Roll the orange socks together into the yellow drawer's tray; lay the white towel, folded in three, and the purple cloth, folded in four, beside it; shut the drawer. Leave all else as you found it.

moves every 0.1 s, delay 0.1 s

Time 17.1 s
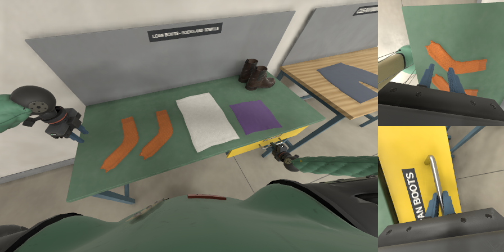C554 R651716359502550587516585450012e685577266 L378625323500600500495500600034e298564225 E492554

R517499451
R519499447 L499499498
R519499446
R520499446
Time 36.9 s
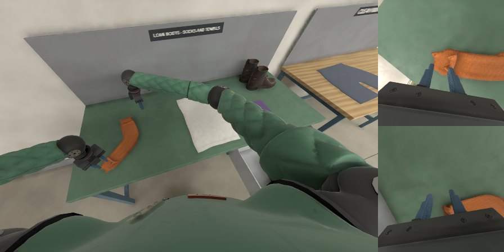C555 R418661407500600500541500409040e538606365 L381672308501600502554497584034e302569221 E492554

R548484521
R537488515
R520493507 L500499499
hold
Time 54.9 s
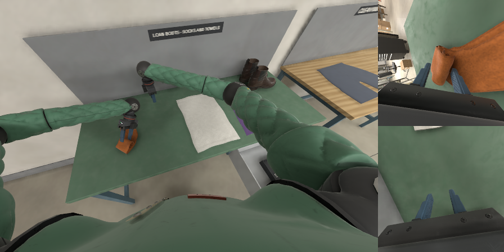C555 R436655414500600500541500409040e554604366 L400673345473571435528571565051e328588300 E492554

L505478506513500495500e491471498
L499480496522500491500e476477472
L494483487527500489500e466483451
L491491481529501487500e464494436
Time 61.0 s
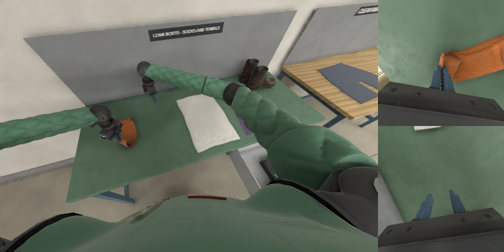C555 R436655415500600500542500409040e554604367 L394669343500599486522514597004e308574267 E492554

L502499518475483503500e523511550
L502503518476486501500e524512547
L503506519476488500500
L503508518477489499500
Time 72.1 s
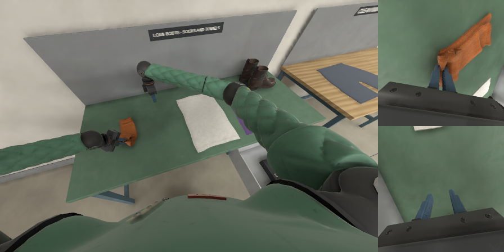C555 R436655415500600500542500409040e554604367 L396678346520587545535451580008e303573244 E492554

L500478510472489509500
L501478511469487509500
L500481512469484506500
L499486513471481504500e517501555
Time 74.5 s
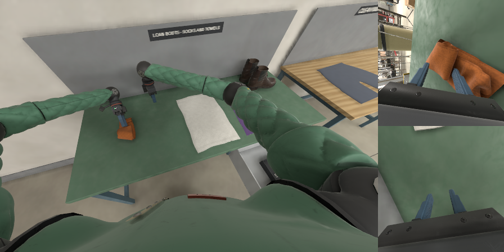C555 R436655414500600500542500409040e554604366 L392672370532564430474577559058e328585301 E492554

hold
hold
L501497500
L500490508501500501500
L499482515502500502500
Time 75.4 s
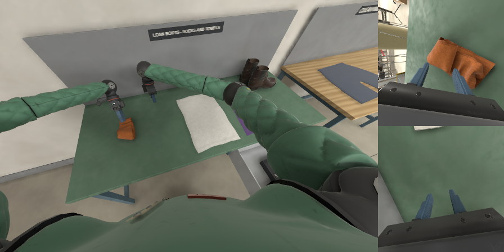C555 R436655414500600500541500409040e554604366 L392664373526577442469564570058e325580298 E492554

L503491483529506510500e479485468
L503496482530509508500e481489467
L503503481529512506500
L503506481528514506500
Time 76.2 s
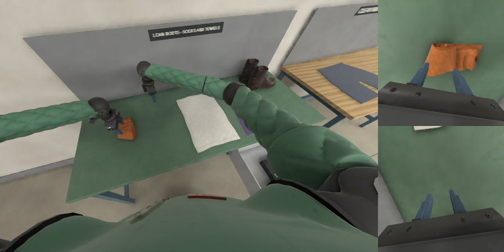C555 R436655414500600500542500409040e554604367 L393665360503599516493484598058e308571267 E492554

L504501487517510503500
hold
L501499500501500500500
hold
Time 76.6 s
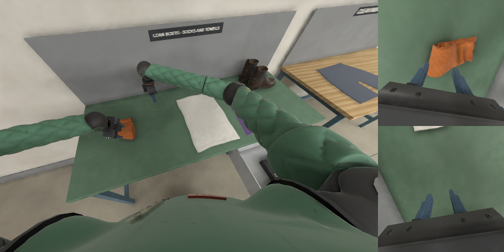C555 R436655415500600500542500409040e554604367 L394666356503593536505464593058e305572257 E492554

L501501499501500500500
L501511497508504500500
L502522496514507499500
L501527496512506499500
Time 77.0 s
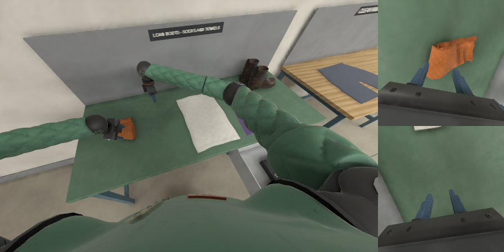C555 R436655415500600500541500409040e554604367 L394669355504591542508458590058e305572255 E492554

L500523499507503499500e502509502
L501514501
L501504501
hold
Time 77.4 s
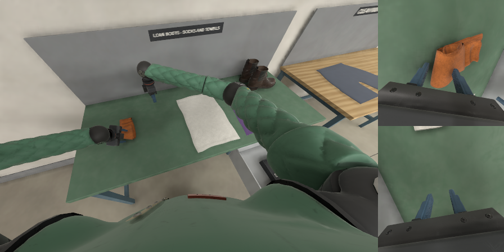C555 R436655415500600500542500409040e554604367 L395678356507587550511450586058e305576253 E492554

hold
hold
hold
hold
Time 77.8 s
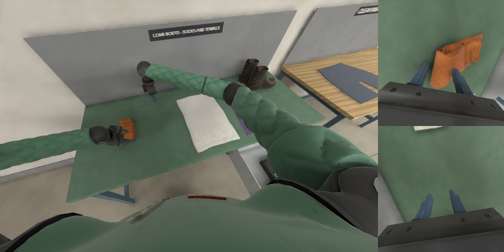C555 R436655415500600500541500409040e554604367 L394677355507587550511450586058e305576253 E492554

L501499499500500501460
L501499499500500501460
L502498499500500500460
L501498499500500500460
L501498499500500500490
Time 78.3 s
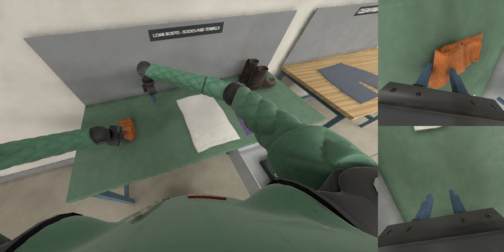C555 R436655415500600500542500409040e554604367 L394678355507587550512450586032e305576253 E492554

L501499499500500500492
L501499499500500500493
L501499499500500500490
L501498499500500500495
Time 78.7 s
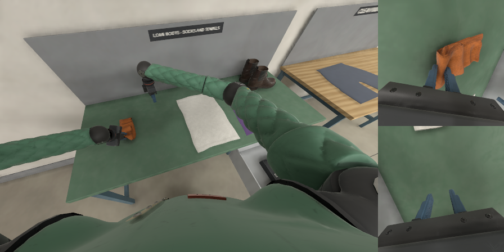C555 R436655415500600500542500409040e554604367 L394678355507587549511450586010e305576253 E492554

L501498499500500500495
L501498499500500500493
L501499499500500500495
L501499499500500500495
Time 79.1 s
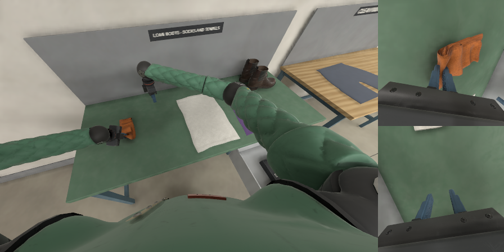C555 R436655415500600500542500409040e554604367 L394677355507587549511450586009e305576253 E492554

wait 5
L500494502494497501500
L498486505482493502500
L498479508473490501500
L497478509469487500500
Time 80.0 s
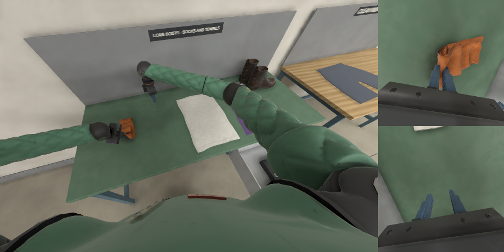C555 R436655415500600500542500409040e554604367 L394675357504591540508459591009e306575257 E492554

L496480511468484498500
L495484513470481496500e515497545
L494488514472479494500e515499540
L493491516473477493500e516503538
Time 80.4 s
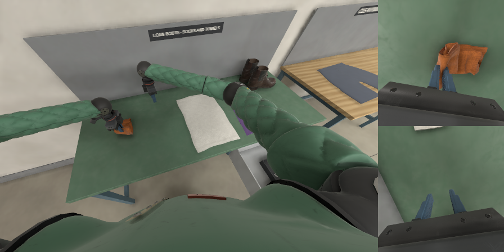C555 R436655415500600500541500409040e554604367 L391668361503600499487501599008e310572272 E492554

L493494517475478492500
L494499516476482491500
L494503517477484490500
L493507517478486488500
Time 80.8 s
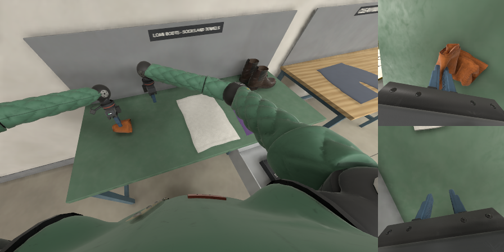C555 R436655414500600500542500409040e554604366 L388667368519592466461539583008e315574284 E492554

L492509518479487487500
L492511518479488486500
L494509515482490488500e525524530
L497504508490494493500
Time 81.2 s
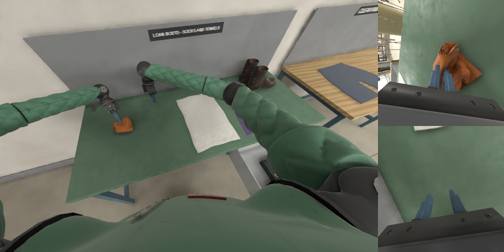C555 R436655414500600500541500409040e554604366 L385671376543572445457569558008e323582294 E492554

hold
hold
hold
hold
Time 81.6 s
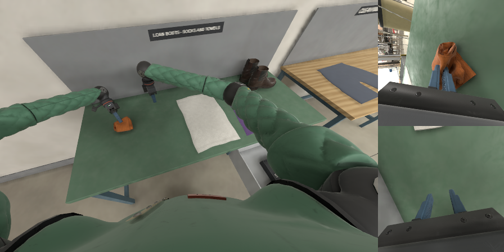C555 R436655414500600500541500409040e554604366 L384672378550564442459577549008e325585297 E492554

L501499500500500500540
L501499500500500500540
L501499499500500500540
L501498498500500501537
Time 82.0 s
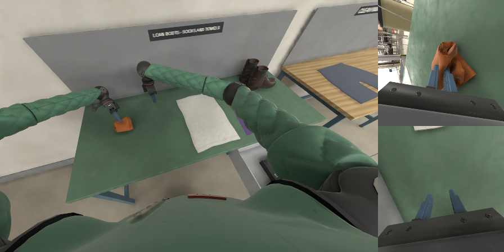C555 R436655414500600500542500409040e554604366 L384672378550564442459577549023e325585297 E492554

hold
hold
hold
hold
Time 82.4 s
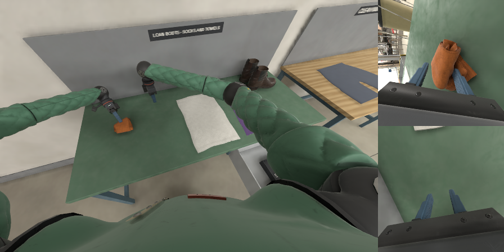C555 R436655414500600500542500409040e554604366 L384672378550564442458576549060e325585297 E492554

L501498500
L498491506
L494483513501500501500
L496478512506500505500
L500478504512500511500
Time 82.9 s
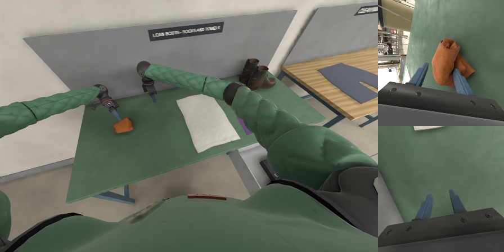C555 R436655414500600500542500409040e554604366 L383669381549565442458576549060e326584298 E492554

L503480494519501516500
L505483488524502518500e482477478
L507489485525505517500e484479478
L508495484526508516500
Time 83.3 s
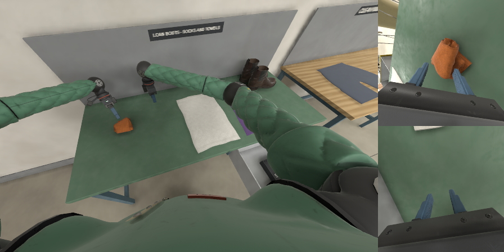C555 R436655414500600500541500409040e554604366 L383662380534585460446552566060e318574289 E492554

L509502483526512515500
L508506481526514514500
L509506480525516513500
L509505481525516513500
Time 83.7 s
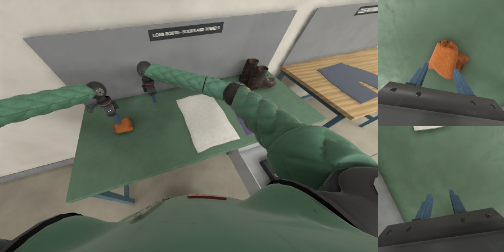C555 R436655414500600500542500409040e554604367 L386662373510599493451511587060e312569278 E492554

L510505481525516513500
L511504482525515513500
L508501487518511509500e497502489
Le500500499
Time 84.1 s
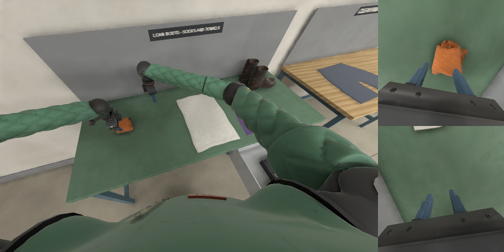C555 R436655415500600500542500409040e554604367 L389665366494596528474471592060e308570267 E492554

hold
hold
L494511504507500502500
L488523507514500504500
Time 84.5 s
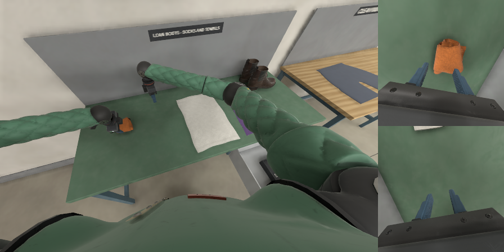C555 R436655415500600500542500409040e554604367 L390666365492593535479464591060e307570266 E492554

L489528505512500503500
L493525504507500501500
L498514503
hold
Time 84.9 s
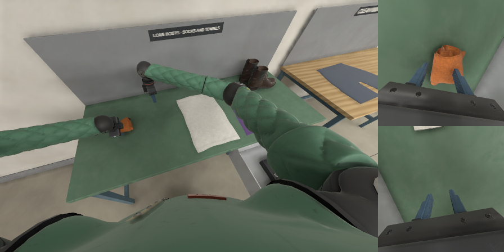C555 R436655415500600500542500409040e554604367 L386676368489587548480451585060e308575264 E492554

hold
hold
hold
hold
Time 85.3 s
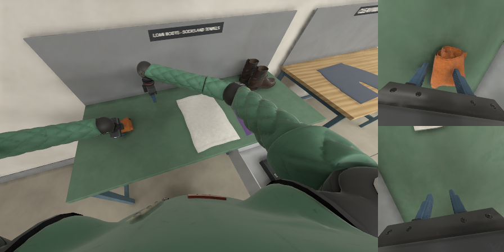C555 R436655415500600500541500409040e554604367 L386677368489587549480450585060e307576264 E492554

hold
L501499499500500501460
L501499499500500501460
L501499499500500500460
L501498499500500500460
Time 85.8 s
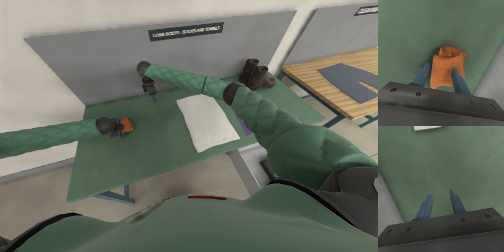C555 R436655415500600500542500409040e554604367 L386677368489587549481450584042e308576264 E492554

L501498499500500500490
L501498499500500500492
L501499499500500500494
L501499500500500500493
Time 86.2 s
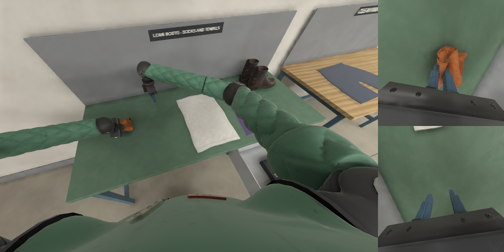C555 R436655415500600500542500409040e554604367 L386677368489587548480450585014e308576264 E492554

L501499500500500500494
L501499499500500500494
L501499499500500500494
L501498499500500500494
hold
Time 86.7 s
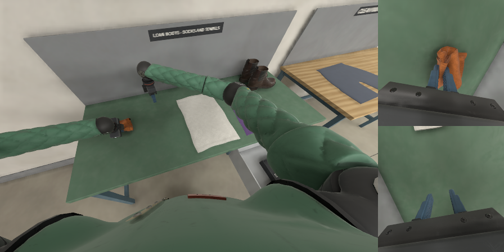C555 R436655415500600500542500409040e554604367 L386678368489587548480450585012e308576264 E492554

hold
L501499499
hold
L500495501495499499500
L498487504484496496500
L496480507475494493500
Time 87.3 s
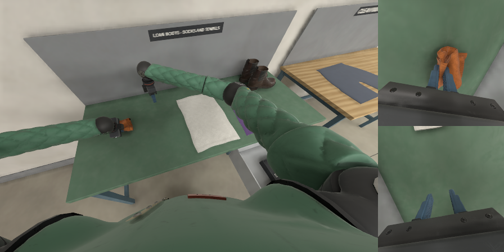C555 R436655415500600500542500409040e554604367 L386677368490588546480453586011e308576264 E492554

L496478509471493491500e508484532
L495479511470492490500e512489537
L493482514471489488500e515495539
L492486516471487487500
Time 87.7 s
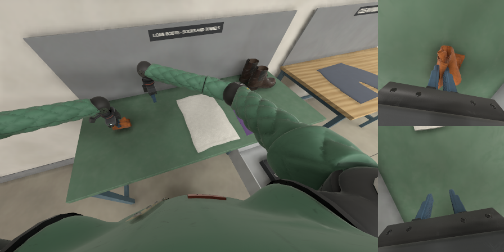C555 R436655415500600500541500409040e554604367 L383670372497599510467490594011e310569274 E492554

L491491517473487487500
L490494518475488487500
L491499518476490487500
L491504517478492487500
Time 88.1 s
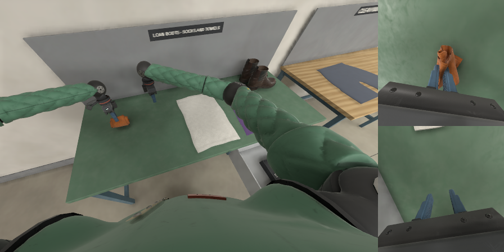C555 R436655414500600500541500409040e554604366 L379666379517595473453532582011e316570287 E492554

L492508515480493487500
L491509515482493487500e529523538
L492510515481494487500
L493508514484495488500
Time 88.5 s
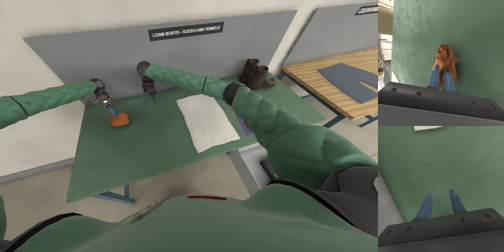C555 R436655414500600500541500409040e554604366 L375670386538577449455563563011e325578299 E492554

L497505507490497493500
hold
hold
hold
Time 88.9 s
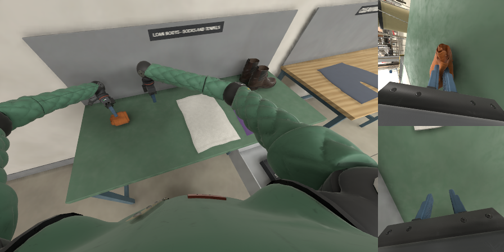C555 R436655414500600500541500409040e554604366 L373672390549564440460577550011e332584306 E492554

L501498499
hold
L501499500
L501499500
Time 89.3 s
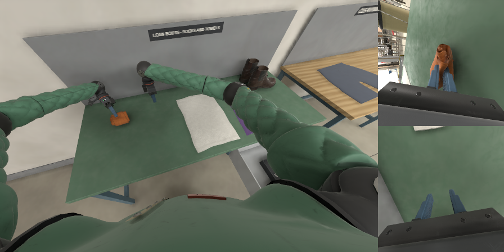C555 R436655414500600500542500409040e554604366 L372672390548564441460577550011e332584306 E492554

hold
hold
hold
hold
R501498499500500500540 L501498499500500500540
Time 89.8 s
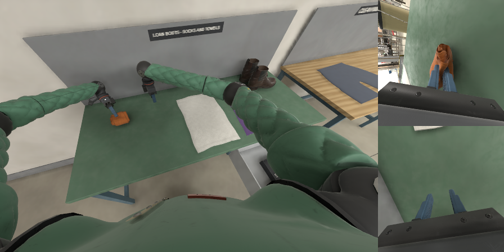C555 R436655414500600500542500409040e554604366 L373672390548564441460577550011e332584306 E492554

R501498499500500500540 L501498499500500500540
R501498499500500500540 L501498499500500500540
R501499499500500500540 L501498499500500500523
R501499499500500500530
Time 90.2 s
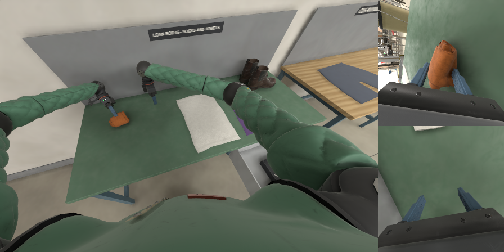C555 R436655414500600500541500409080e554604366 L372672390548564441460577550060e332584306 E492554

hold
hold
hold
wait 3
L497491505
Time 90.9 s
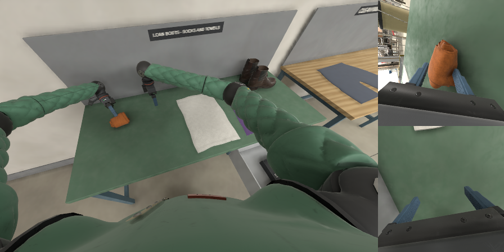C555 R436655414500600500542500409110e554604366 L372672390548564441460577550060e332584306 E492554

L493482513501500501500
L494477511507500506500
L499477503514500512500
L501477492520500516500e477473477
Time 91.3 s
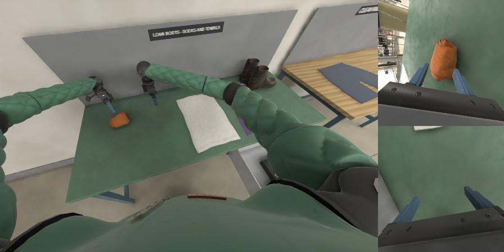C555 R436655414500600500541499409110e554604366 L370666394545571445456571555060e332581306 E492554

L501478486523501518500e474471469
R490499493e483498500 L491479477521503516500
R473502486 L479482469516506511500
R461503481 L468485463512508507500
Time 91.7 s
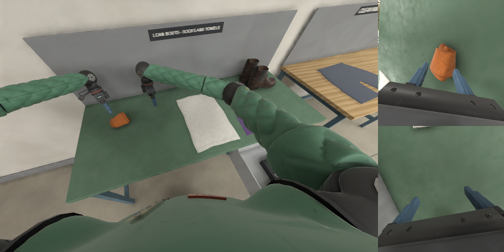C555 R433655413500600500541500409110e553603367 L368658387525592468445540573060e318568292 E492554

R458504480 L463486460511510506500
R460504480 L463485459511510506500
R462503480 L465484459510509506500e483489451
R461503479 L465483459510509506500e485488449
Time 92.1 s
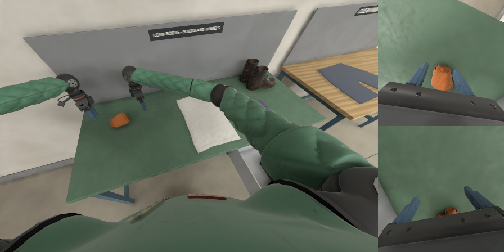C555 R416658405501600499542499409110e539604365 L353653372513597482453522585060e308563269 E492554

R461503479 L465483459510510506500
R460504479 L464484459510510506500
R461503480 L465485461510509506500
R461503480 L475489472507507504500
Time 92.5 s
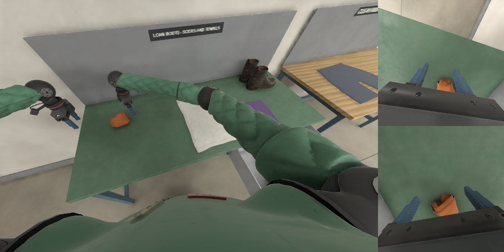C555 R399660397501600499542499409110e523605362 L338646356503600496464505593060e302558243 E492554

R461503480e454496484 L490494487
R460504481e452494482
R461504482e452494480 L502499501
R473502486
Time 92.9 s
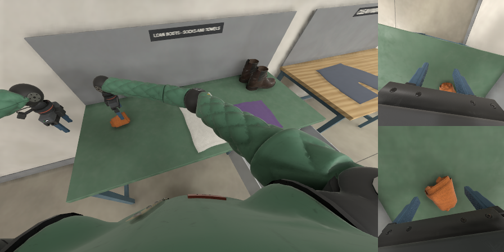C555 R383662390501600499541499409110e508604357 L333645351500600500469500595060e301557233 E492554

R488499491
hold
hold
hold
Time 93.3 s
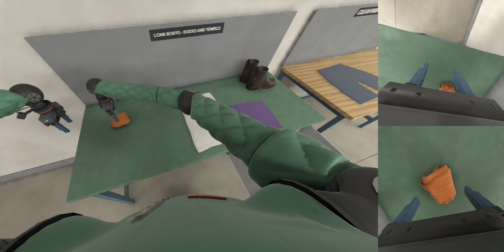C555 R378662387500600500542499409110e501604354 L334645351500600500469500595060e302557232 E492554

hold
hold
R501498500
hold
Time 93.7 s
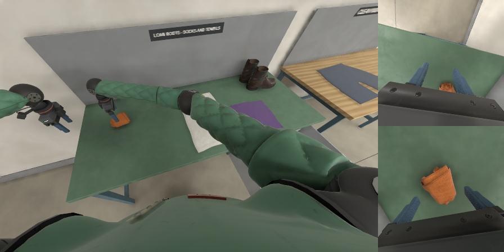C555 R377663387500600500541499409110e501604354 L333645351501600500469500595060e301557232 E492554

R502498500
hold
hold
R500508499500489501500
